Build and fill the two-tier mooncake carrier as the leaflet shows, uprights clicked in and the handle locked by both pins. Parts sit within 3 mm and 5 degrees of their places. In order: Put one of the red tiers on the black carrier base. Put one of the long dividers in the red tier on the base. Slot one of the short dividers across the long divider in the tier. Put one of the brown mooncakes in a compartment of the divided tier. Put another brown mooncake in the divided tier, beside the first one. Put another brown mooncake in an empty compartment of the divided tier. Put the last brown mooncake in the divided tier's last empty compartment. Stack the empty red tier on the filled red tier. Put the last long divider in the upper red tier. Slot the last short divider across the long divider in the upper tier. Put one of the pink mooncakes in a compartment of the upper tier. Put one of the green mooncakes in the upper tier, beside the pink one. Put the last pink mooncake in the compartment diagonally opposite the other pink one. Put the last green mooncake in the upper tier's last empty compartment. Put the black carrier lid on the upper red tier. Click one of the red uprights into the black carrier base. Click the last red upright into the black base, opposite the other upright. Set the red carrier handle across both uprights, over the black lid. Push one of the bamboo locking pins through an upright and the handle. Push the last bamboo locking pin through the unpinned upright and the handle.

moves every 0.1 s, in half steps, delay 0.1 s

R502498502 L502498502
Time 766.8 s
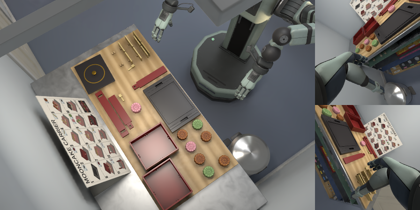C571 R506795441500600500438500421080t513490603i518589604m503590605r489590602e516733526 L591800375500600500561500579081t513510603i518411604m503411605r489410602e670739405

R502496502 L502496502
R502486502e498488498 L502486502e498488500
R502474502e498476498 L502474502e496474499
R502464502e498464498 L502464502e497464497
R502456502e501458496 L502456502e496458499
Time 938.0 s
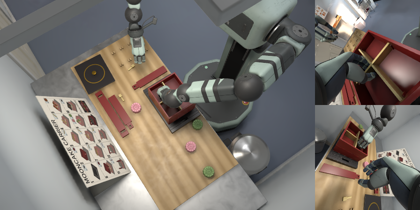C571 R481794410500600501509501400022t512522605i518557605m503557605r489557602e483721499 L509811366509599487548484413015t513475605i518446605m504448605r489444602e573723343

Rt500499500i500501501m500499500 Lm500499501
Rt500493501i499509502m500494497r500496498
Rt500481501i497521501m501482481r501484487
Rt500473499i496527498m502481467r502476469
Rt500475497i496522496m501489465r502483461
Rm501497481r501494469
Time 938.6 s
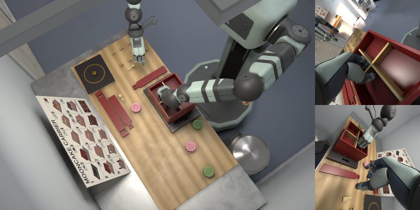C571 R481794410500600501509501400046t512500606i515581606m505537579r491535580e483721499 L509811365509599487548484413016t513475605i518446605m504447605r489446602e573723343

Ri499505499m500499492
Rm500500496r500501494
hold
hold
hold
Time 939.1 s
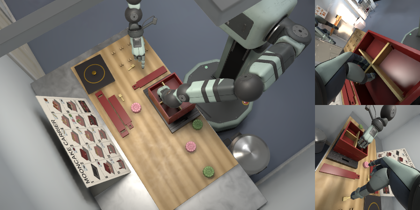C571 R481794410500600501509501400061t512490603i513589604m505537563r491534556e483721499 L509811365509599487548484413016t513475605i518446605m504447605r489446602e573723343

R500506484t500507502i499494502 L504476501
R496516464500502500500t500510502i499490502 L504450499500498500500
R492526443500504502500t500512501i500490501 L509430488502490502500
R490534426500506502500t500505500i500490500 L519422471505480505500e551464474
R489540413500508500500t500503500i500497500 L534432448505476505500e568474462
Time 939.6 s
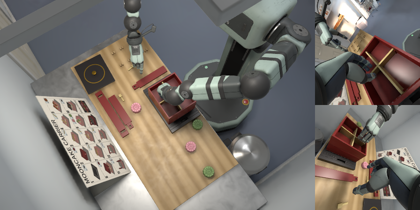C571 R479800399500600501506501400043t512501605i512577605m505537563r491534556e480719485 L511798363508599489554486417016t513475605i518446605m504447605r489446602e580715340

R488544409500508500500t500504500i500497500 L548448431505474505500
R486546409500506502500t500505500i500496500m500500499r500500499 L555464420505474505500
R485548411498508502500t500499500i500501500r500499500 L558476417505474507500
R487550413498508500500t500501500i500500499r500499500e503550404 L558488415505472505500
R488550417498506500500t501506500i501493500r500500499 L558496415503472505500
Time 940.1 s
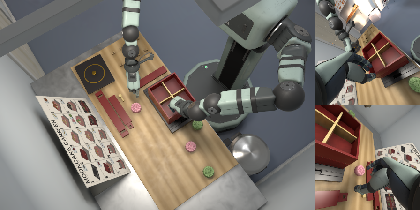C571 R475814373501600501499501400040t512503605i512575605m505537562r491533555e478727458 L524789342504600495574494433016t513475605i518446605m504447605r489446602e603712330

R490544434500506502500t500499500i501500500r500501500 L558506417503474505500
R494534456500506502500t500500499i500499500 L554512422503476505500
R497518479t500498500i500504500r500500501 L545514438503480505500
L532514458502484502500e536526487
R499498504 L517510479e514518493
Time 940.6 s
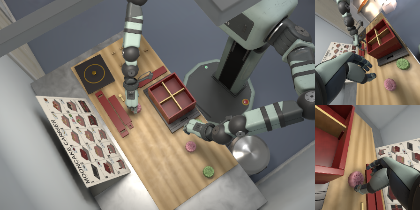C571 R473821362501600501496501400038t513504605i513574605m505537562r491534556e481734446 L537792323500600499586500450016t513475605i518446605m504447605r489446602e619717325

L505504495500498500500e498506498
hold
hold
hold
hold
L501496504
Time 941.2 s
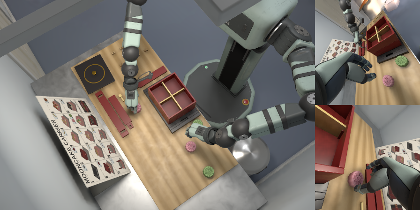C571 R473822362500600501496501400038t513504605i513574605m505537562r491534556e481734446 L537793322500600499587500450016t513475605i518446605m504447605r489446602e620718325

R499498506 L499496506
hold
hold
hold
hold
R502512500498502500500
